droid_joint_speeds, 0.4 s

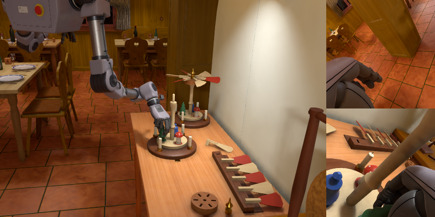R joints -15 11 84 -23 -91 121, 226 -456 910, -7 -2 -100, -45 -89 5, 23, tips 15 27 124, 22 65 125, 5 64 125, -12 43 56, -28 40 51. L joints 29 27 96 27 -88 3, 593 425 1247, 0 0 -100, -100 0 0, 96, tips 15 12 123, 26 -105 124, 5 -106 125, -16 -106 122, -40 -102 103. Torso joints 797. Base. Camera -984 -980 1526, 86 37 -35, 41 -91 3

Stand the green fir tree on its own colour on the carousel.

[0.03, -0.01, -0.09, -0.01, 0.06, 0.02, 0.91, -0.002, -0.019, 0.005, 0.000, 0.008, 0.003, 0.000, 0.010, 0.005, 0.000, 0.000, 0.000, 0.000, 0.000, 0.000, 0.00, 0.00, 0.00, 0.00, 0.00, 0.00, 0.00, 0.000, 0.000, 0.000, 0.000, 0.000, 0.000, 0.000, 0.000, 0.000, 0.000, 0.000, 0.000, 0.000, 0.000, 0.000, 0.000, 0.000, 0.000, 0.000]
